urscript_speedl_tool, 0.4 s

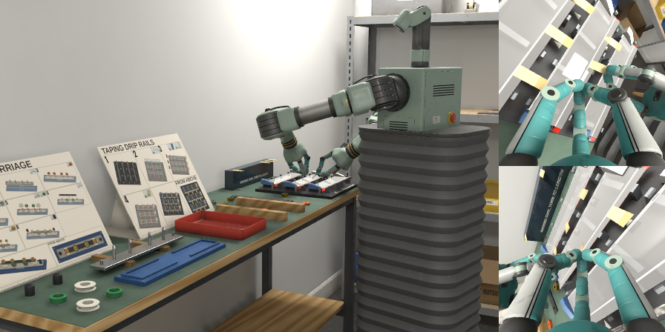R 287 448 2612, -71 59 38, 51 81 -28, 0, tips 0 -9 147, 6 4 147, -6 4 146. L 217 440 2575, 40 80 44, 63 -59 50, 1, tips 0 9 146, 11 2 147, -1 -5 145. Base. Camera 505, 0 16 99, 100 0 0

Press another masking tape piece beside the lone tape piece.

speedl(in_tool([-0.003, 0.035, 0.007, -0.01, 0.05, 0.00]), a=5) # right
rq_move(255) # right
set_thumb([0.000, 0.000, 0.000]) # right
set_index([0.000, 0.000, 0.000]) # right
set_middle([0.000, 0.000, 0.000]) # right
speedl(in_tool([0.027, 0.068, 0.082, 0.00, 0.00, 0.00]), a=5) # left
rq_move(255) # left
set_thumb([0.000, 0.000, 0.000]) # left
set_index([0.000, 0.000, 0.000]) # left
set_middle([0.000, 0.000, 0.000]) # left
set_base([0.000, 0.000, 0.000])
